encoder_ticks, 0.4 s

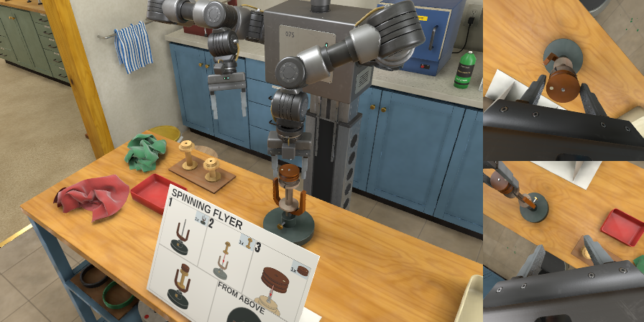R joints 112 22 -89 123 -73 0 -28, 477 -53 1160, 31 29 -91, 69 -72 0, 76. L joints 121 21 -127 103 -60 23 16, 531 200 1077, 0 0 -100, -47 88 0, 66. Torso joints 798. Camera 1250 666 1736, -61 -54 -58, -63 77 -6
3326,2294,1033,3452,1214,2052,1725,76,3421,2291,607,3218,1363,2305,2231,66,798

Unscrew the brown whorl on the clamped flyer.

3327,2293,1033,3450,1214,2053,1725,76,3419,2294,612,3219,1357,2303,1581,66,798
